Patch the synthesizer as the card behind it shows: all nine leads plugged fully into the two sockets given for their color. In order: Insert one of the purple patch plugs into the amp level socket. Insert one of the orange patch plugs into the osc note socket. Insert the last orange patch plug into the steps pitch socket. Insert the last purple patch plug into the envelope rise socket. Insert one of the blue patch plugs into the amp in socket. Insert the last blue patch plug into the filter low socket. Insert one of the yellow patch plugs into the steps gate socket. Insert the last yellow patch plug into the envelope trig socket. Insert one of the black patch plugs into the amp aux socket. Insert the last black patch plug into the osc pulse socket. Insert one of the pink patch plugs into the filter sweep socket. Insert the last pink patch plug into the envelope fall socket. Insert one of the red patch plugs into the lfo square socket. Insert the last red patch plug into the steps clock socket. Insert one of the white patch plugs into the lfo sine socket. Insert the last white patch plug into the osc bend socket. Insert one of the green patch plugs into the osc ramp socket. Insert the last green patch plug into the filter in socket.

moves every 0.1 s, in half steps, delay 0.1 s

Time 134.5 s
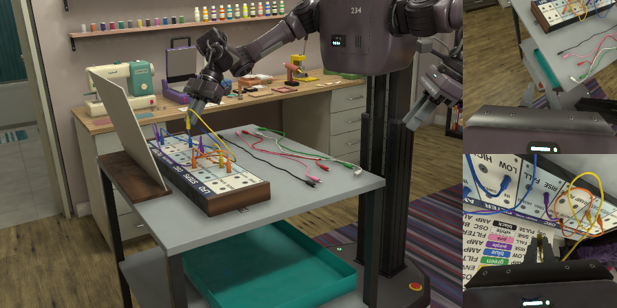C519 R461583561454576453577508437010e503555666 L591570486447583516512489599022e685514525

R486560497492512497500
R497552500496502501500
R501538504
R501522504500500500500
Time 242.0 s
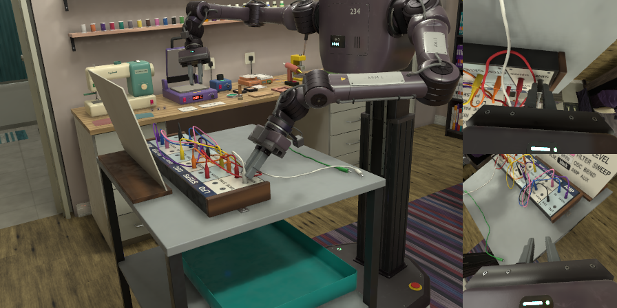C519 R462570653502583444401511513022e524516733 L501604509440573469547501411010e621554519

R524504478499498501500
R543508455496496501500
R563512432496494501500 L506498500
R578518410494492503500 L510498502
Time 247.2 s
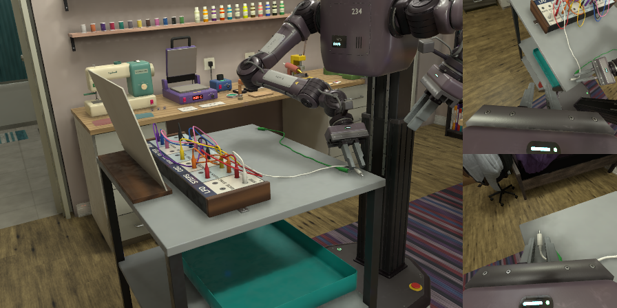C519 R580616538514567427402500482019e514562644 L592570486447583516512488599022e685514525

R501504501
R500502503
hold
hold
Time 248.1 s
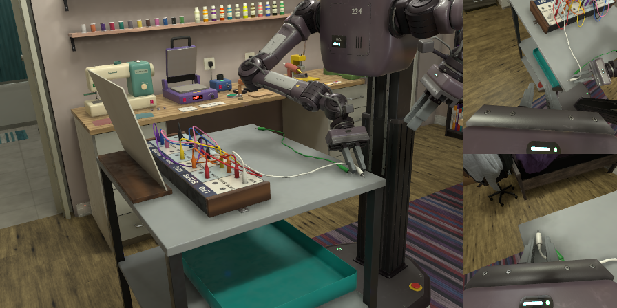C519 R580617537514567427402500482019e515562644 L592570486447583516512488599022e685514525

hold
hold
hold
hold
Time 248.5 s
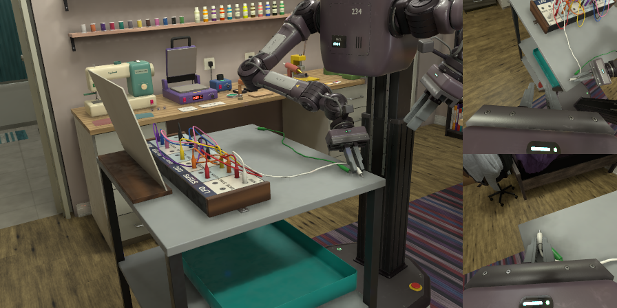C519 R580617537514567427402500482009e514562644 L592570486447583516512488599022e685514525

hold
hold
R500492506
R498480513500502497500
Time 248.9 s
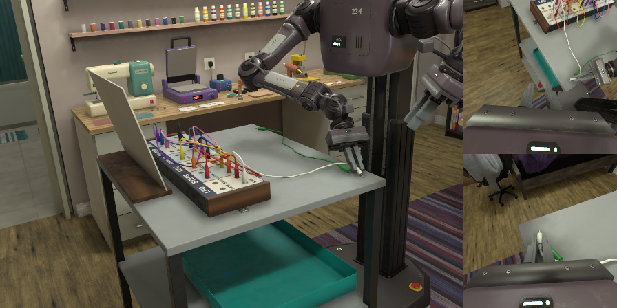C519 R580617537514567427402500482009e514562644 L592570486447583516512488599022e685514525

R496454522502512490500
R493432534507524480500
R485420540513540469500
R475414541516554458500
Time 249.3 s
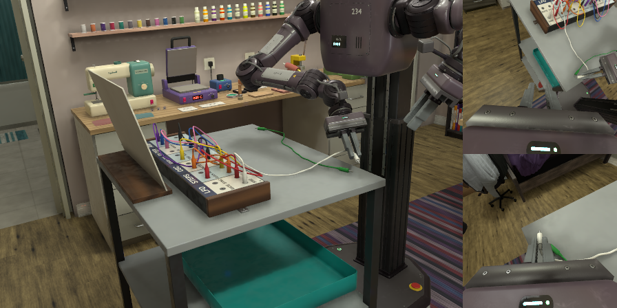C519 R579606543512569428401512495009e513563648 L592570486447583516512488599022e685513526

R463422536515560454500
R449436530513562455500
R442444526513562458500
R431454519512564457500e485468462
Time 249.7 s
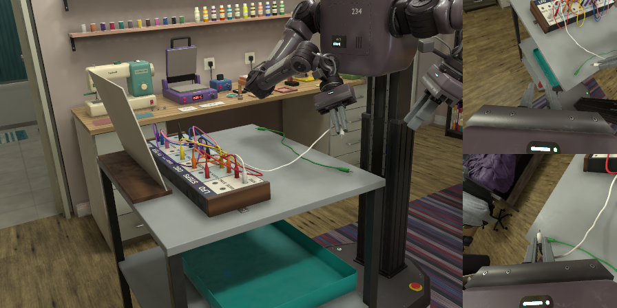C519 R569590550505573432418542539009e521572650 L592570486447583516512488599022e685514525

R421464515512568457500e423410472
R409474510511572455500e411386492
R396484508508582449500e424390512
R388490505507588448500e438398521
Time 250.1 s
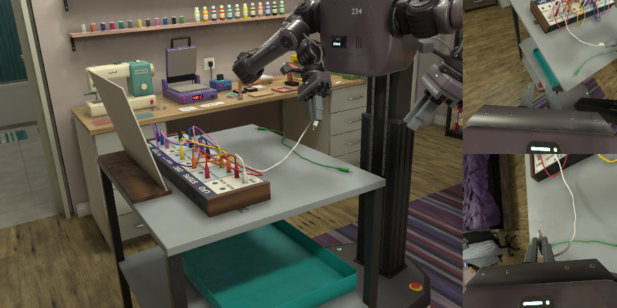C519 R548583552494579439477558578009e506552647 L592570486447583516512488599022e685513525

R384492500502592449500e451402523
R385494499499594452500e464404520
R385496499496594455500e475414517
R385496499495594456500e485434511
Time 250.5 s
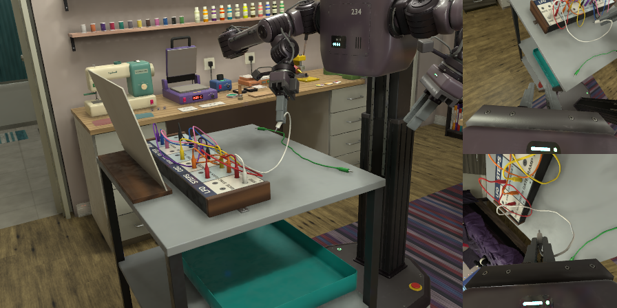C519 R522582551484584448553552567010e497531652 L592570486447583516512488599022e685513526

R385494499491596457500e496464501
R384494500489598461500e499486496
R384496500486598464500e503482486
R385496499485596465500e504490483
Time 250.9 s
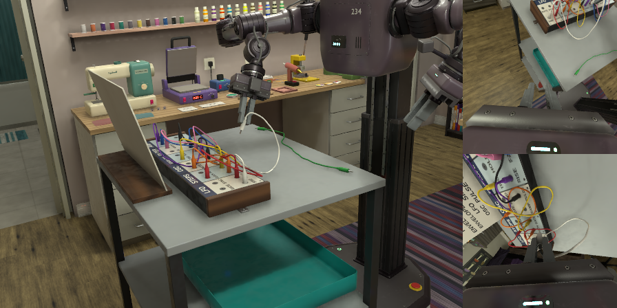C519 R499582550476586455593533514010e496526653 L592570486447583516512488599022e685513526

R385494499480596469500e507500478
R387500500481592474500
R391508499483580478500
R405524500484562485500
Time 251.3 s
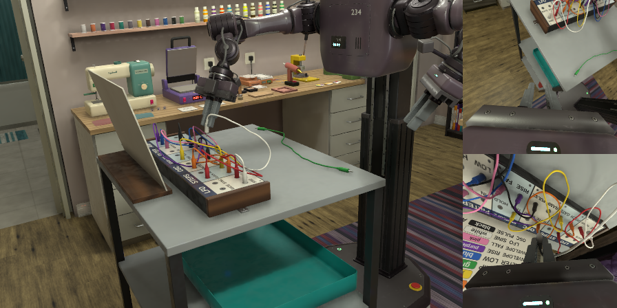C519 R473582549467588465583509445010e497525649 L592570486447583516512488599022e685514526

R433550501490538492500
R463564501494518497500
R489560502
R498544504
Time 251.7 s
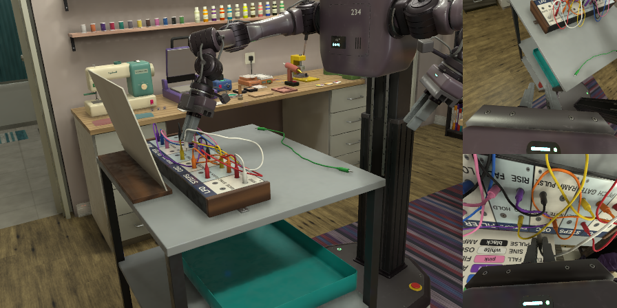C519 R460593549464588468566500425010e500529645 L592570486447583516512488599022e685514526

R501526504
R503512503
hold
R503500503
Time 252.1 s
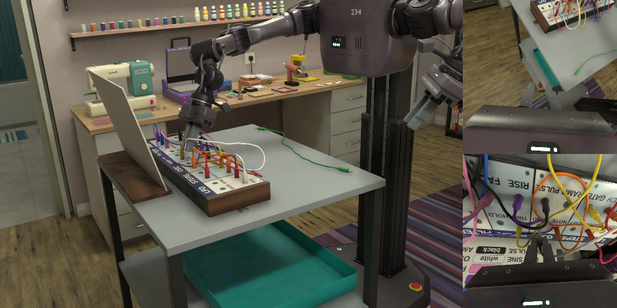C519 R460598549464587468567500426010e500533645 L592570486447583516512488599022e685514526

hold
hold
hold
R500498503
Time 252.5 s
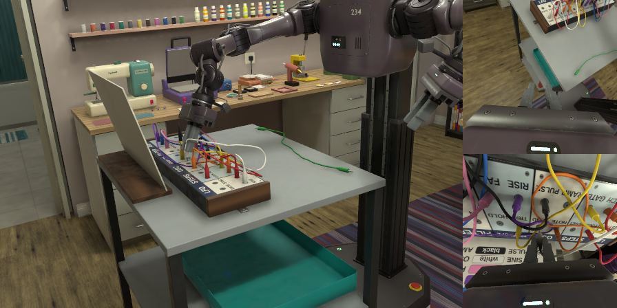C519 R460599549464588468567500426010e500533645 L592570486447583516512488599022e685514526

hold
hold
hold
hold
hold
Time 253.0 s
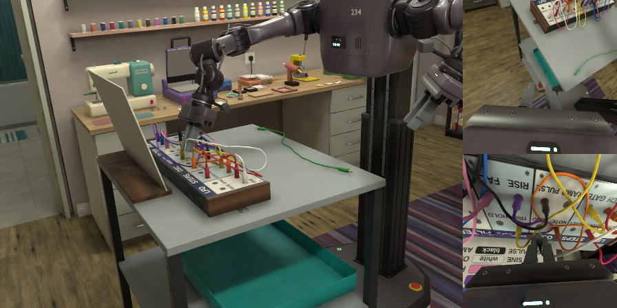C519 R460599549464588468567500426010e500533645 L592570486447583516512488599022e685514526

R501498504
hold
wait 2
R501500504
R501504504501500499500
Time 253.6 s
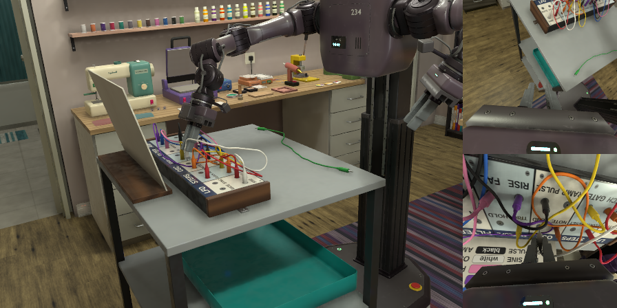C519 R460598549464588468567500426010e500533645 L592570486447583516512488599022e685514526

R503506506
R503508503
R501510504
R501510504
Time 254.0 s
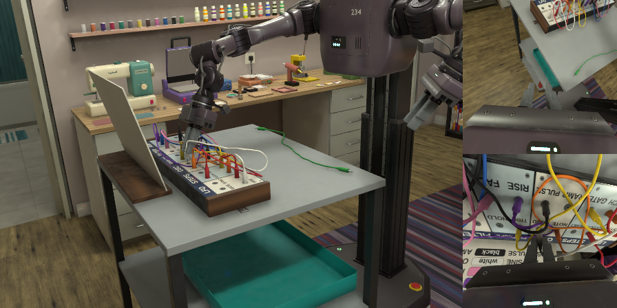C519 R460601549465588468567500426010e500534645 L592570486447583516512488599022e685514526

R501508504
R500512503
R497514503
R498516504
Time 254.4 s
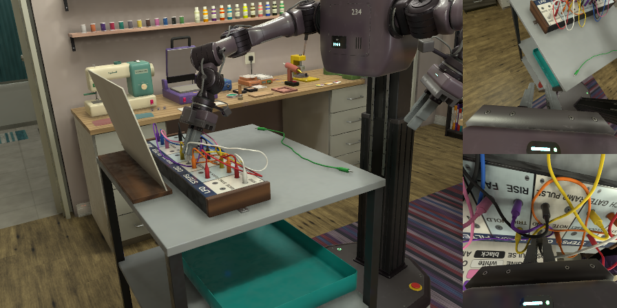C519 R461601549464588468567500426010e500534645 L592570486447583516512488599022e685514526

R498520504
R497524503
R497524503
R497526503
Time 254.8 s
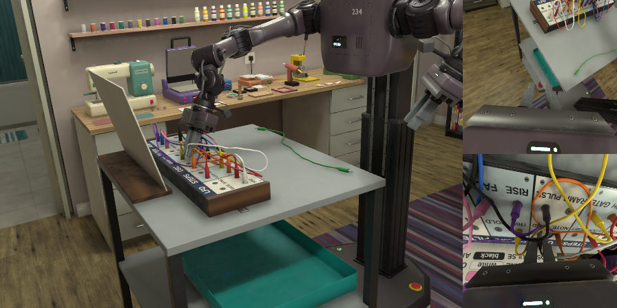C519 R461603549464588468567500426010e501535645 L592570486447583516512488599022e685514525

hold
R497502500500500500500
R497502503501500499500
hold
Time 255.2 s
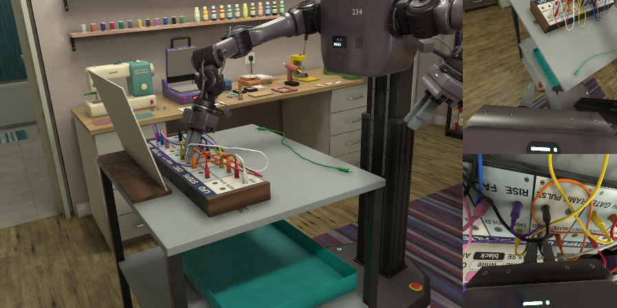C519 R461603549465588469567500426010e501535644 L592570486447583516512488599022e685514525

hold
hold
hold
R500508503500500500500
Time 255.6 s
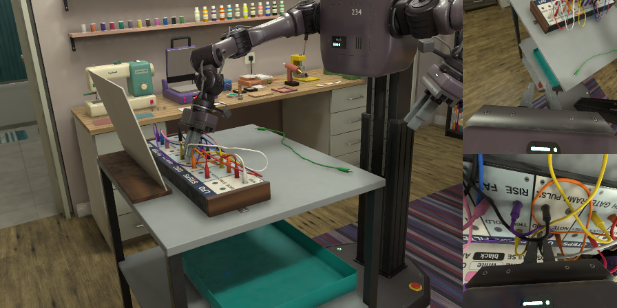C519 R461603549465588468567500426010e501535644 L592570486447583516512488599022e685514525

R500514503
R501520504
R501528504
R501534507
R501540507
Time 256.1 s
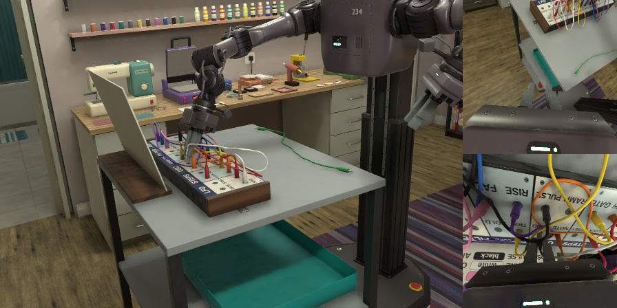C519 R461603549463587468567500425010e501536645 L592570486447583516512489599022e685514525

R501548507
R502552509
R504558507
R505566509
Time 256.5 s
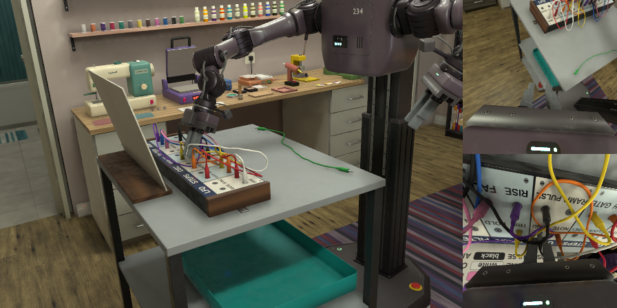C519 R461603549463587467566500425010e501536645 L593570487446583516512489599022e685514525

R505572509
R507578510
hold
R492508497501500499500 L490504495
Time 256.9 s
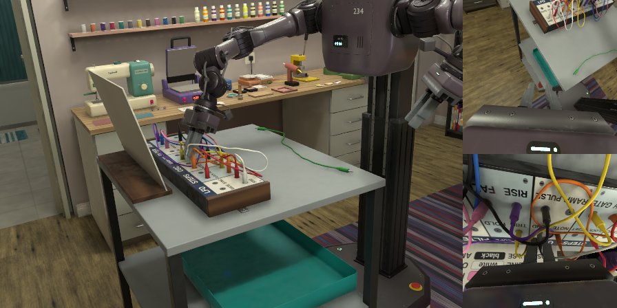C519 R461603549461585466566500425010e501537646 L593570487446583516512489599022e685514525

hold
hold
hold
hold
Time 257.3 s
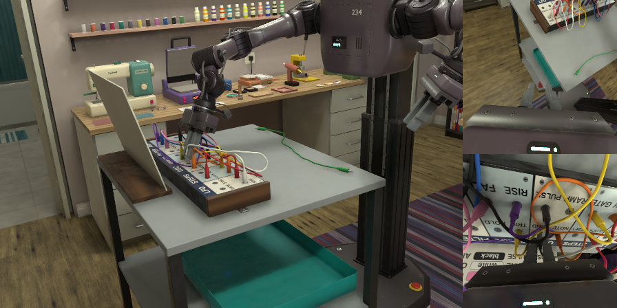C519 R460603549463587467566500425010e501537645 L592570486447583516512488599022e685514525

R496506498
L499500501
R497504500
R499502501
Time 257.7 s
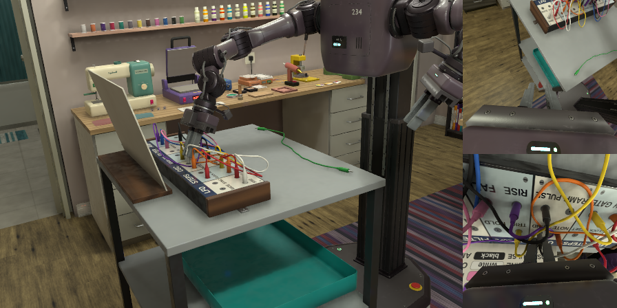C519 R460603549462587467566500425010e501537646 L592570486447583516512488599022e685514525

R499500501
R500498503500500500500
hold
hold
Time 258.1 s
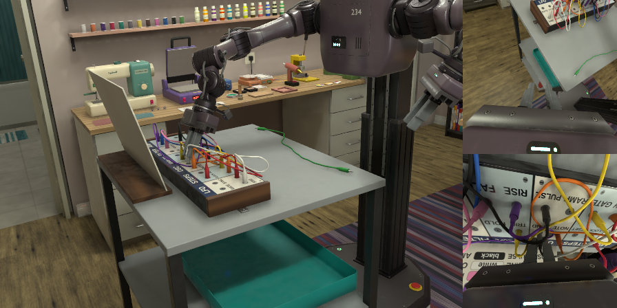C519 R460603549462587467566500425010e500537646 L592570486447583516512488599022e685514525

hold
R500498503499500501510
R500498503499500501508
hold
hold
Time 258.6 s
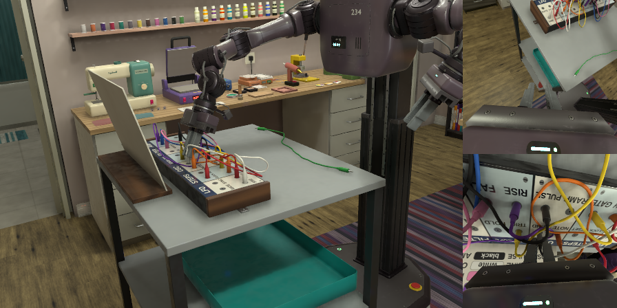C519 R460603549462586467566500425010e500537646 L592570486447583516512488599022e685514526

hold
hold
hold
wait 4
R501500504497500503500
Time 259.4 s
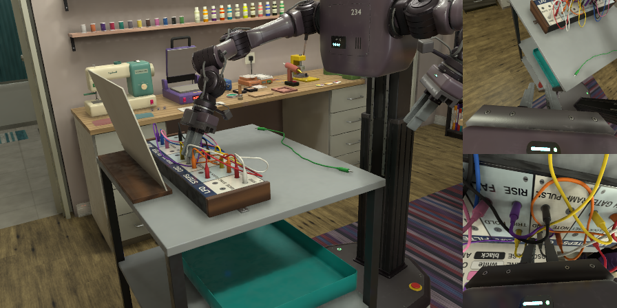C519 R460603549462586467566500425018e500537647 L592570486447583516512488599022e685514526

R501502504491500508500
R500502506488500514500
R503502506485498516500
R503500506485498516500
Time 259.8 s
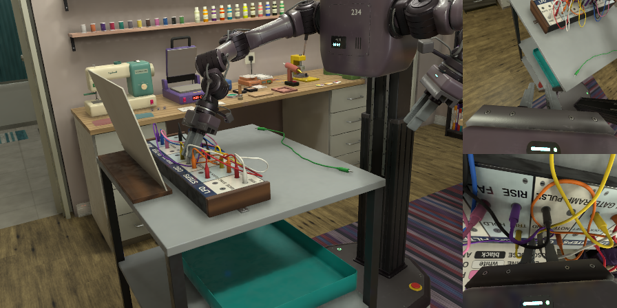C519 R460603549456581461566500425018e499539654 L592570486447583516512488599022e685514526

R503500506488500514500
R503500503491500508500
hold
hold
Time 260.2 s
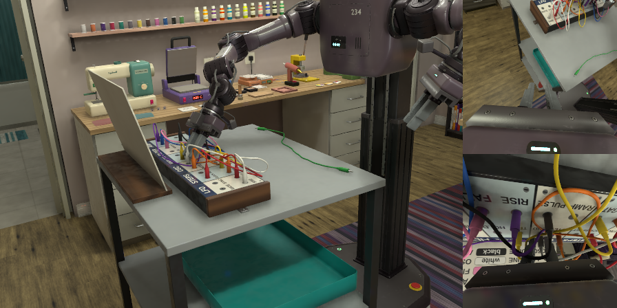C519 R461604550450574455567500425018e498541658 L592570486447583516512488599022e685514526

hold
R503498503501500499482
hold
R501498501501498499500
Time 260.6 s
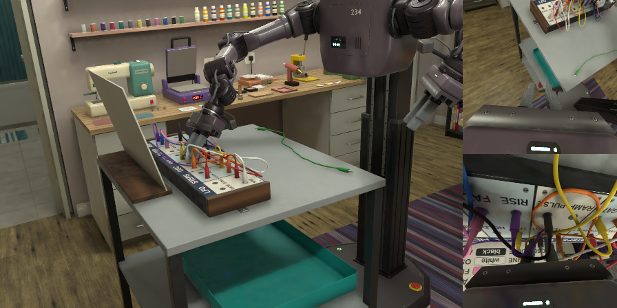C519 R461604550450574455567500425018e498541658 L592570486447583516512488599022e685514526

hold
R501498501500500500500
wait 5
R503498500
hold
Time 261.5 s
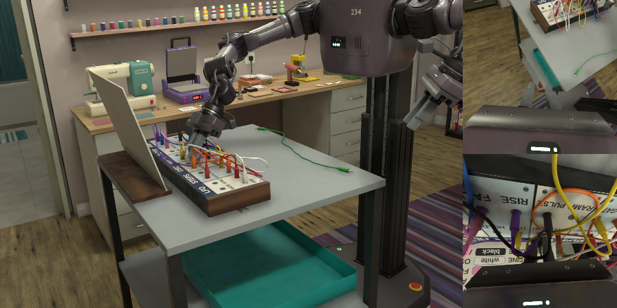C519 R461604550450575456567500426010e498541658 L592570486447583516512488599022e685514526

hold
R503500500
R504506502
R504510502497500500500
R506514503
R506520503
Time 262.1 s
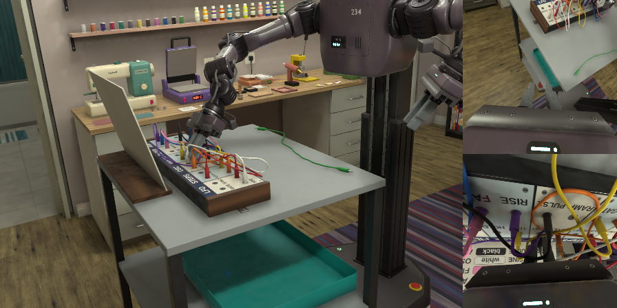C519 R461604550449574455567500425010e498541658 L592570486447583516512488599022e685514526

R506524503
R506530503
R506534503
R507540505
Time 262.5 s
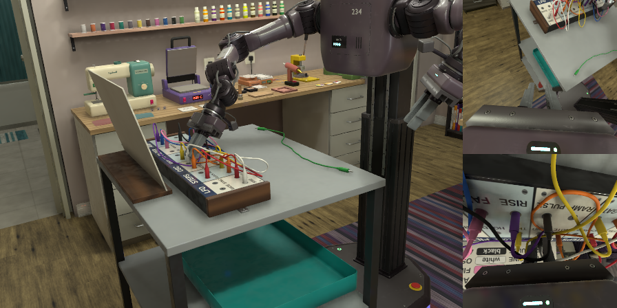C519 R461604550448572454566500425010e498541658 L592570486447583516512489599022e685514525

R507544505
R508548506
R508554506
R508558506505496493500
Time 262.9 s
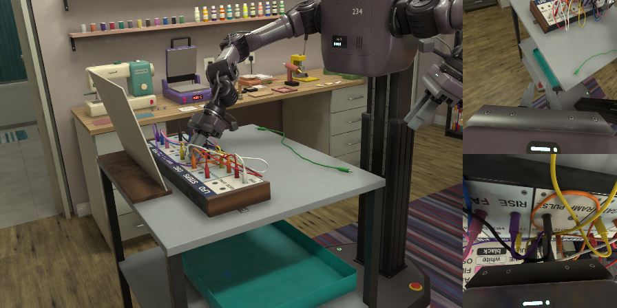C519 R461604550448572454566499425010e498542658 L592570486447583516512489599022e684514525

R497502500500500500500
hold
L499498501
hold
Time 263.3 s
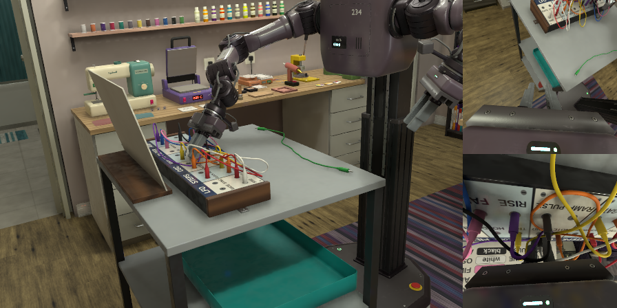C519 R461604550448572454566500425010e498542659 L592571486447583516512488599022e685515525

hold
hold
hold
R497500500
hold
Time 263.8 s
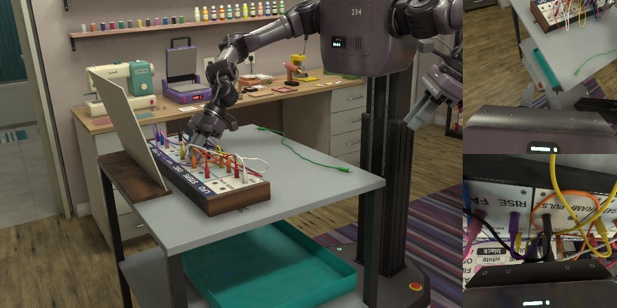C519 R461604550448572454566500425010e498542659 L592570486447583516512488599022e685514525

hold
R499504501502500496500
R500510503503500494500
R500516503503500497500
R501522504
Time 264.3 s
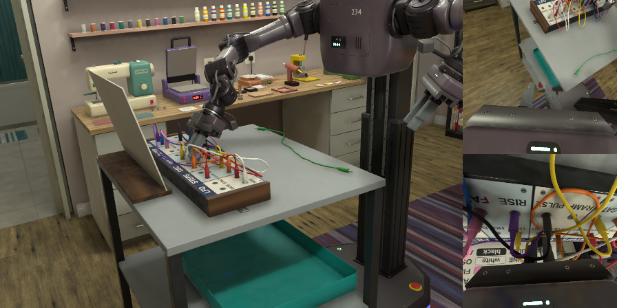C519 R461604550449573455566499425010e498542658 L592570486447583516512488599022e685514525

R501526504
R501532504
hold
R501534504
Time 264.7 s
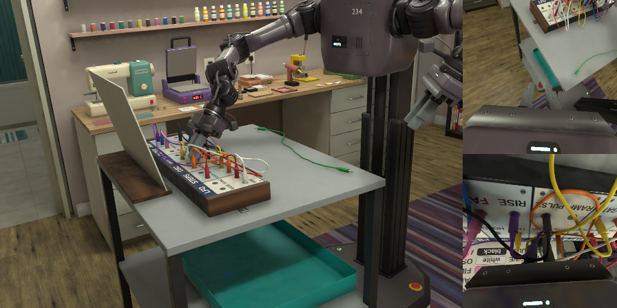C519 R461604550448572455565500424010e499542658 L592570486447583516512489599022e685514525

hold
hold
R501536507506498492500
R502540509509498489500
R504544510
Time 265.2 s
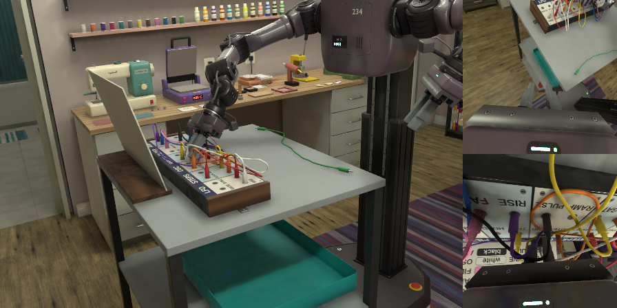C519 R461604550449573455565499424010e499543658 L592570486447583516512489599022e685514525

R504548510
R505552512
R505554512509498492500
hold
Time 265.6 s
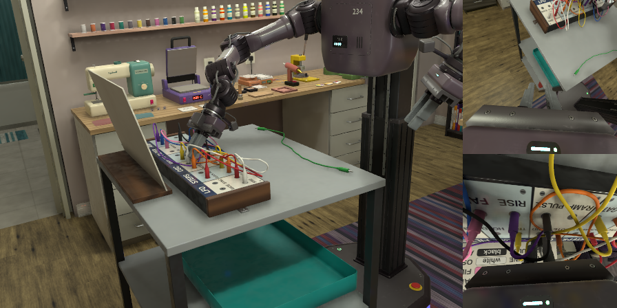C519 R461604550448573455565499424010e499543658 L593570486446583516512489599022e685514525

hold
hold
hold
hold
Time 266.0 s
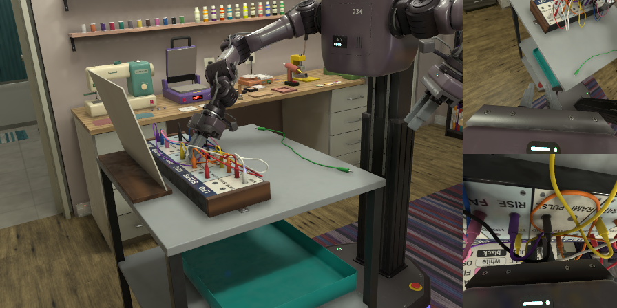C519 R461604550449573455565499424010e499543658 L592570486447583516512489599022e685514525

hold
R505548512
R504546510
R504540510507498493500
R501532507506498495500e502500490
R501524504
R500516503504496496500
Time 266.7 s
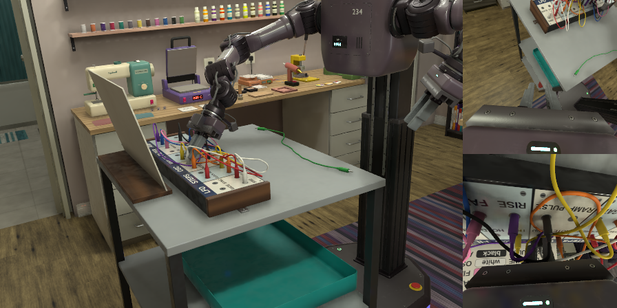C519 R461605550449574455566499425010e499542657 L592570486447583516512488599022e685514525

R499510501501496499500
R499504501500498500500
R497502500
hold
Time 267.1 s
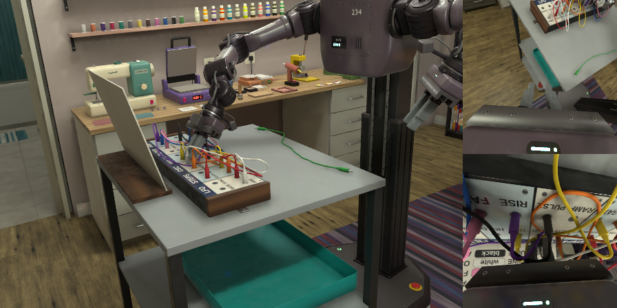C519 R461605550451574455567500426010e499542657 L592570486447583516512488599022e685514525

hold
R500498503500500500500
hold
hold
